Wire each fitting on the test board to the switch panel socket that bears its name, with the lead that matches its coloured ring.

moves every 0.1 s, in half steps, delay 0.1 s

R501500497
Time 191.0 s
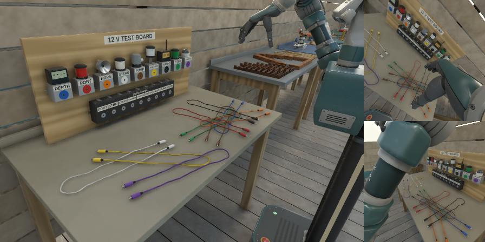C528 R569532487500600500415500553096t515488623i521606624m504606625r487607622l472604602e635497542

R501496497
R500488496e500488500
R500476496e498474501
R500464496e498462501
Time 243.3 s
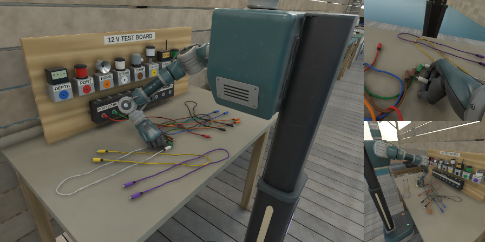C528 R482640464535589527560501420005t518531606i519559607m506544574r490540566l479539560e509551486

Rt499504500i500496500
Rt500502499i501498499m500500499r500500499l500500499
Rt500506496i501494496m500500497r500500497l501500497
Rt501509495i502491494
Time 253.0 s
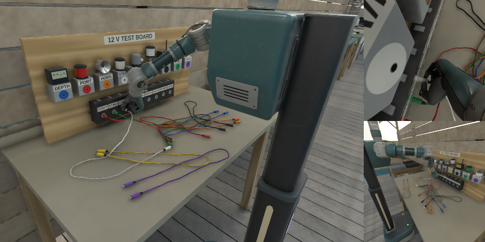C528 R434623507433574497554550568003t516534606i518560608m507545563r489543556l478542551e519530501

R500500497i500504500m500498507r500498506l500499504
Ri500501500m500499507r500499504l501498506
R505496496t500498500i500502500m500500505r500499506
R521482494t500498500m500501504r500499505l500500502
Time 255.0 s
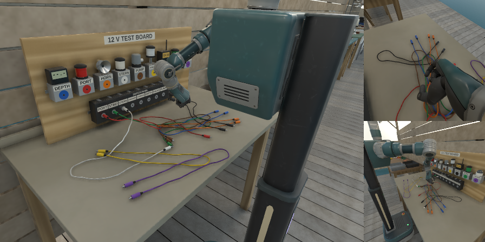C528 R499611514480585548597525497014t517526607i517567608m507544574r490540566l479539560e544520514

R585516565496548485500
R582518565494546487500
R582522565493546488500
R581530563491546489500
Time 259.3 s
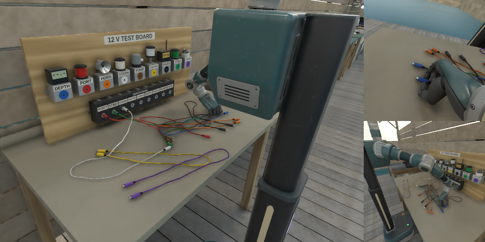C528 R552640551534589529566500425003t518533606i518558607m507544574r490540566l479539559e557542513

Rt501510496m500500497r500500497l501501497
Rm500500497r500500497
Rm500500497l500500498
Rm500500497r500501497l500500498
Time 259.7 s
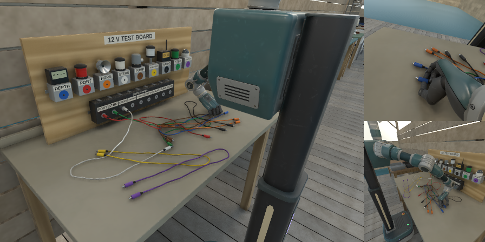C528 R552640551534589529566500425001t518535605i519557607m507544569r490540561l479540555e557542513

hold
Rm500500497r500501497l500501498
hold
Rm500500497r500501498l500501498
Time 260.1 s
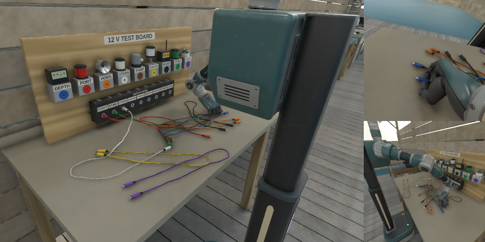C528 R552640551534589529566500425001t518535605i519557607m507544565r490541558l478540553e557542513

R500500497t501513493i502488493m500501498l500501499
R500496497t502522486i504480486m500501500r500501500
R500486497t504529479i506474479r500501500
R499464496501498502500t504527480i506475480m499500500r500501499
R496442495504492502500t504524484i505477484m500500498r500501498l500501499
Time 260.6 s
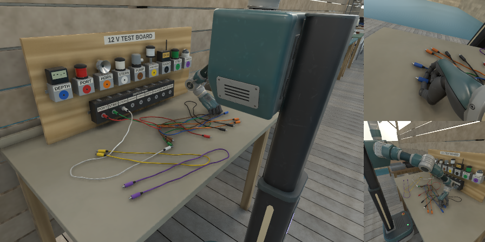C528 R552639551534590529566500425000t518536605i519557607m507545564r490542557l478541551e558541513

R482430486507476505500t503520488i505480487r500501498l500501498e550450511
R463432479509460508500t502516491i504483490m500501497r499501498
R443450474509452511500t502514492i503486491m500501499
R431472471509450511500
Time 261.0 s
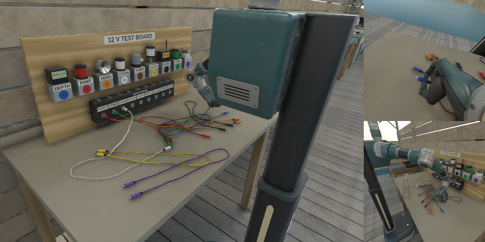C528 R549628550527590535574504433000t518536606i519557608m507545562r490543555l478542550e567531516

R424486468507448512500m500500501r500500501l501500501
R424490468506448513500
R424490468504450515500t502517489i503483489m500499501
R425492470502450516500t502514492i503486491
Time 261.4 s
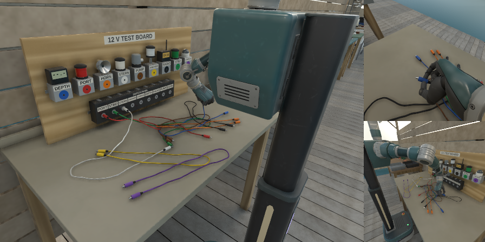C528 R531622543500589546594516470001t518536606i519557608m506546562r490543555l478542550e567526516

R424492471502450516500
R426492472501450514500
R426490472500450516500
R425490473498450517500
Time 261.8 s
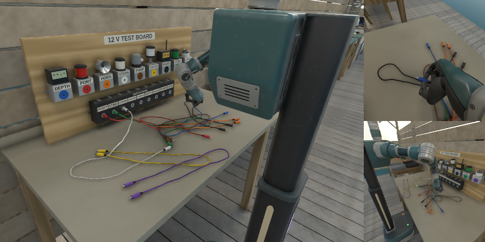C528 R516621538477587544597525501000t518535606i519557607m506545562r490543556l478543550e565525516

R425490476497450515500e493490501
R425490476496448514500e490490500
R423490477493448513500e490490500
R423492480493450513500
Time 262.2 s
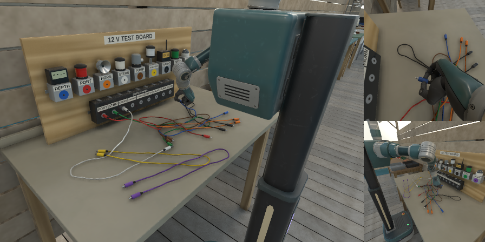C528 R497619531451584525584537539000t518535606i519557607m506545562r490543556l478543550e563523517

R420496487492450512500
R418502496492452512500t502516490i503484490
R417510512492462509500t502519488i504482488
R423516525494476505500t503522486i505479485
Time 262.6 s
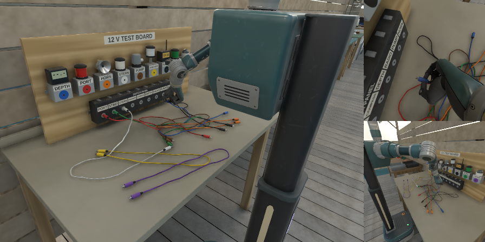C528 R480619528440580500562547563000t518535606i519557607m506545562r490543556l478543550e560523516

R438516528497488502500t504524483i505477482
R460514524t505527480i506475479
R483506514t505529477i507473476
Rt504526481i506475480
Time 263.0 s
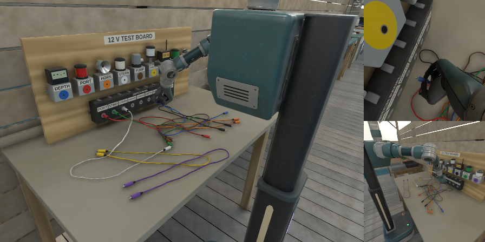C528 R467622532439578490553550568000t517536606i519557607m506545562r490543556l478543550e550526515

Rt503522485i505478484m500501498r500501498l500500499
Rt503518489i504481488
R499500498501502502500t502514492i503485491
R493504501501504502500m500500501r499500500
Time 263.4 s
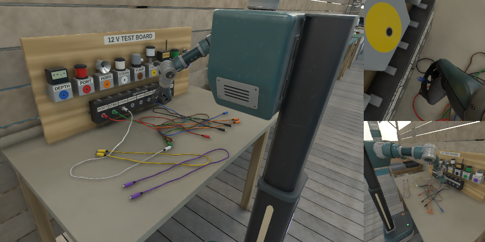C528 R466623534438578490553550568000t518536606i519557608m506546561r490544554l478543550e550526515

R488508504500506500500
R487506506500506500500r500500501l500500501
R488502507501506502500e481502495
R491500505
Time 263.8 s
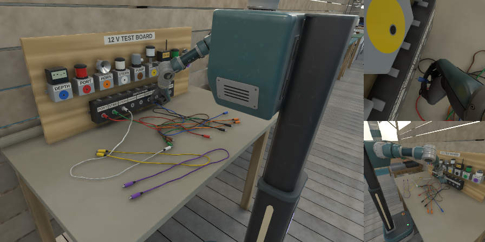C528 R463624535438578493555551566001t517536606i519557608m506546562r489544555l478543550e547528514

R492498503502502499500
R497498502
R497498502
R497496502502502503500
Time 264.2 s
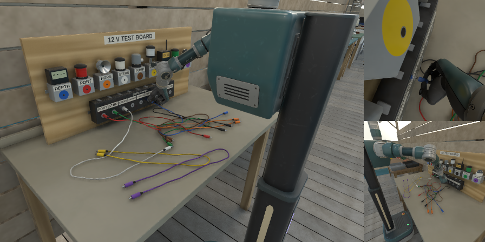C528 R462624537438578494556550566001t517536606i519557608m506546562r490544555l477543550e544528513

R496496501504506505500t503516491i503484490m500499501l501499501
R497494502504508505500t504519488i504482487
R497494500504506505500t503516491i503484490l501500500
Rt504519488i504482487
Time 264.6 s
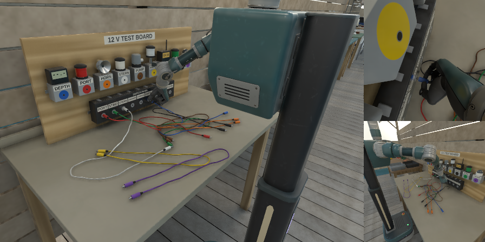C528 R461624537436577498558550565000t517536606i519557608m506545562r490544555l478542551e545528513

R497496500t505522486i505479485
Rt505524483i505477482
Rt505527480i506475479
R497496500501502502500t506529477i507473476
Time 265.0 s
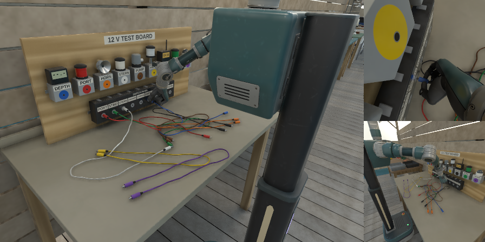C528 R461624538435576499558550564000t517536606i519557608m506545562r490544555l478542550e545528513

R494494502
R492492506
R491490507
R488490507
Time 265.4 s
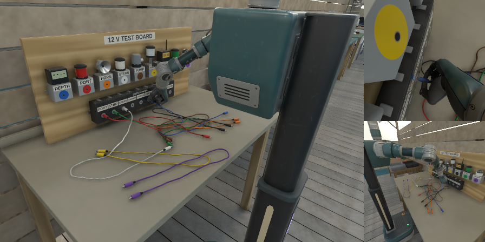C528 R461624538434576500558550564000t516537606i518557608m506545562r490544555l478542550e544528513

R485488507
R482488509
R480488511
R480488511
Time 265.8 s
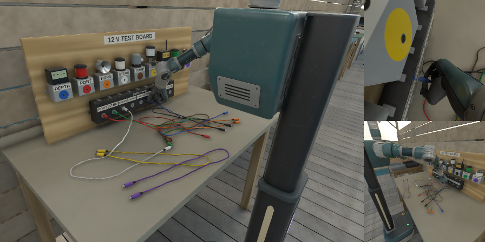C528 R460623538435576500558550564000t515538605i518558608m506545562r490544555l478542550e543528513

hold
hold
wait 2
R491490505
R497492502
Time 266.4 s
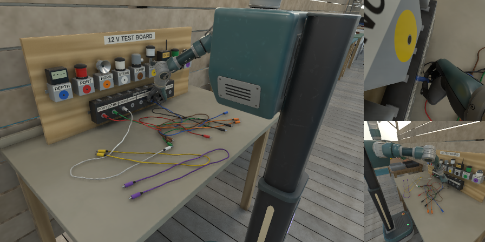C528 R459623539435576500559550564000t515538605i518559607m506545562r490544555l478542550e542529512

R502496499
R505496496
R505496496
R503496498
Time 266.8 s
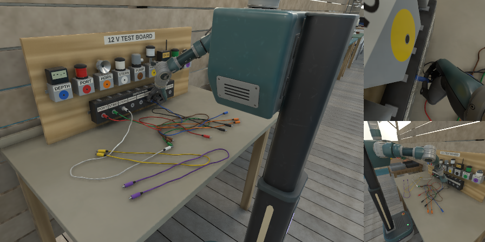C528 R459623539434575500558550564000t516538605i518559607m506545562r490544555l478542550e543528513

hold
hold
Rt506525481i507473479m500500501r500499501l500499501
Rt503513491i503484490m500499505r500499502l500500503
Rt501497499i500500498m500498508r500498505l501498506
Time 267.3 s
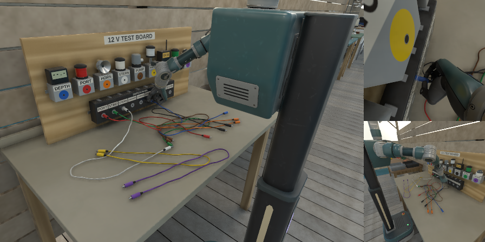C528 R460623539434575500558550564000t516538605i518558607m506545563r490543556l478542551e544528513

Rt501491501i499507500m500500506r500498506l501498505
Rt501491502i498508501m500500506r500499504l500499503
Rt501493502i499507501m500500505l500500502
Rt500498500i499502500r500500502
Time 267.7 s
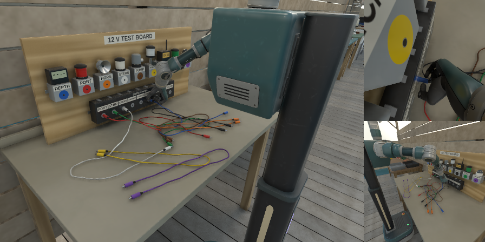C528 R460623539434575500558550564010t517529607i517565608m506543572r490541562l478540557e544528513

Rl500500502
R511490494t500499500i500501500r500500502
R531472491t500498500r500500502l501500501
R554456478502504499500
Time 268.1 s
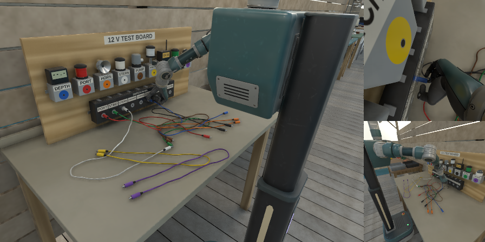C528 R461622538434575500558550564012t518527607i517567608m506543574r490541564l478540559e545528513

R572448456500512497500l501499501
R569452443502524496500r500499501e547466508
R553464445505540493500
R540474450505550491500
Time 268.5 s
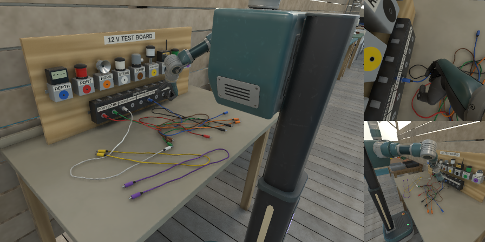C528 R476612530436576510567548557014t518526607i517567608m506543575r490540566l479539560e557521516

R534480453504556489500
R536484456503556488500
R540488458501556489500
R543492461501556489500
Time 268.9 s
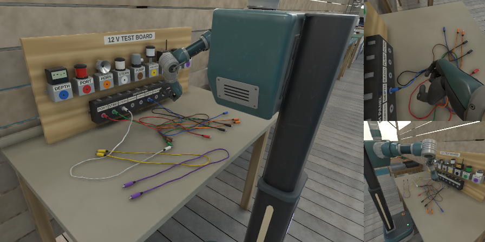C528 R484608523451580535587541528014t518526607i517567608m506543575r490540566l479539560e552520515

R544498465500556487500
R545502470498554488500e482508496
R546504471497554490500e488508497
R547506476497556490500
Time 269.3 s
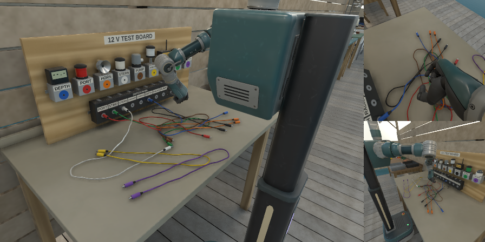C528 R495608517475583550594534491014t518526607i517567608m506543575r490540566l479539560e548521515

R548510480497556490500
R548514483494554489500
R549516484493554491500
R547516486494554492500
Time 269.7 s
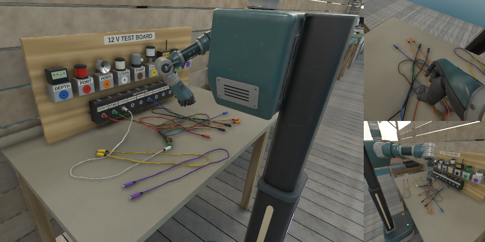C528 R506610513502585552584526453014t518526607i517567608m506543575r490540566l479539560e548525515

R547516486494554492500
R547518488492554493500
R547520488491554495500
R548520490489554496500
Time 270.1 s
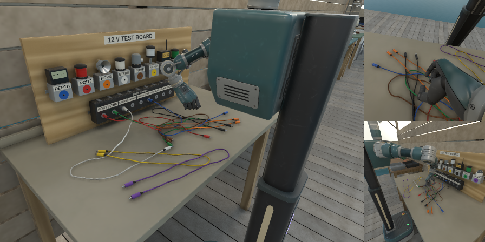C528 R517614511526587542560519423014t518526607i517567608m506543575r490540566l479539560e554529515

R547520488489554496500
R547524491489554496500
R547526491489554499500e546510500
R547528491490554500500
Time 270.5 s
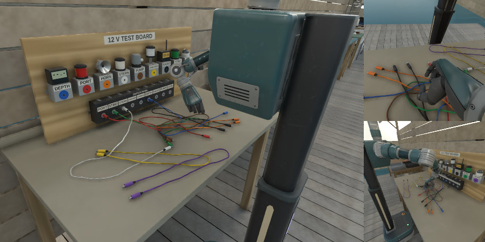C528 R526618508541588524530512405014t518526607i517567608m506543575r490540566l479539560e564532516

R547528491490554500500
R545528492490552500500
R541526493490548503500
R533524494492540503500
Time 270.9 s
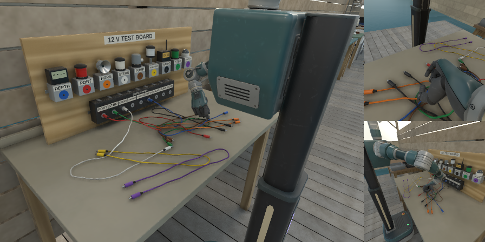C528 R537625506545589497487503401014t518526607i517567608m506543575r490540566l479539560e575534515

R525518493494530502500
R515510496497518502500
R508504497498508501500
hold
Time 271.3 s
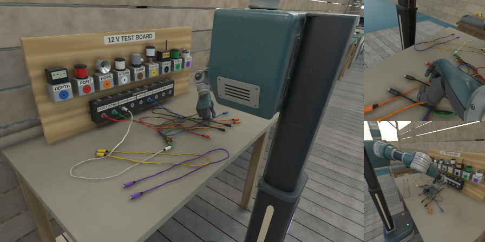C528 R542629505542589485468499405014t518526607i517567608m506543575r490540566l479539560e583535514

R499498496
hold
hold
R509504493
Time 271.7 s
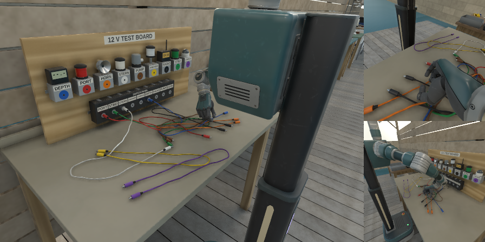C528 R542629505542589485468499405014t518526607i517567608m506543575r490540566l479539560e583535514

R519508485
R527514479502498499500
R531516478503496500500
R533516477
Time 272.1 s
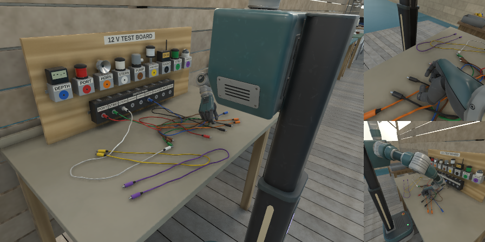C528 R546631502543589486469500405014t518526607i517567608m506543575r490540566l479539560e585535513

R531516478500498500500
R526524482500498500500
R519530485
R510530490500498500500
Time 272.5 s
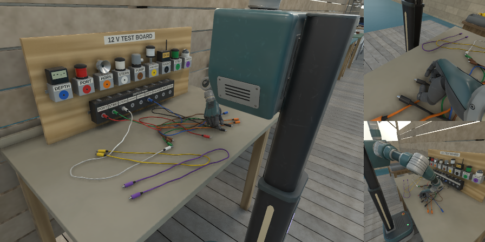C528 R552636499543590487471500404014t518526607i517567608m506543575r490540566l479539560e589536512

R502524493
R499518498
R499512498
R500508497t499500500
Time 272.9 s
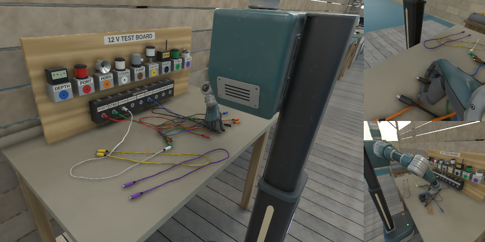C528 R553640498543589487471500404014t518526606i518567607m506543575r490540566l479539560e587539512

R502508499t499505501i500496501
hold
R502508499i500496501
Ri500496500
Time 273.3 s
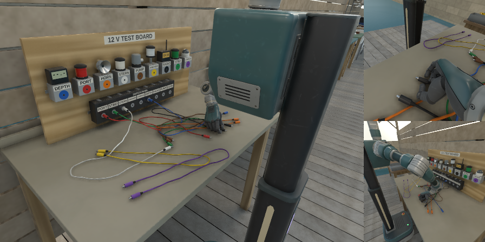C528 R553640498543589487471500404010t519529606i518565607m506543575r490540566l479539560e587539512

Ri500495500
Rt498503500
Rt498503500i500496501
Rt498504500i500496501
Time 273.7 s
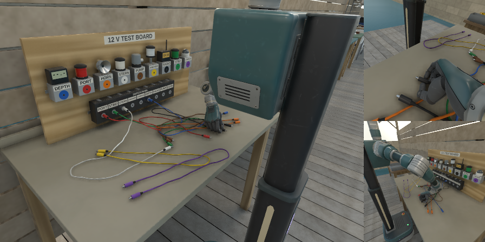C528 R553640498543590487471500404006t519531606i518560607m507543574r490540566l479539560e587539512

hold
Rt498503501i500496501
Rt498501500i500499500
Rt499505498i501495498m500500497r500500498l500500498
